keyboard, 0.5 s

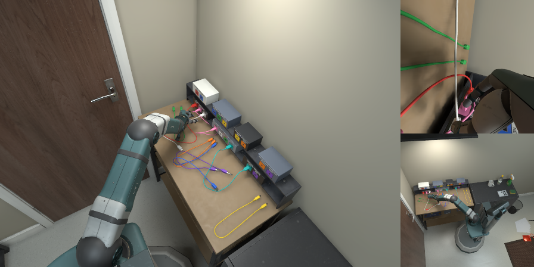R -10 907 888, 71 56 43, -51 -1 86, 17, tips 15 25 124, 15 69 125, 6 43 75. Base. Camera 977, 2 76 65, 100 -3 0

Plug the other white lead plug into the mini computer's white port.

> a61 r40 s25 i1 e5 j16 z3 thumb 0 -2 0 index 0 2 0 middle 0 0 -1
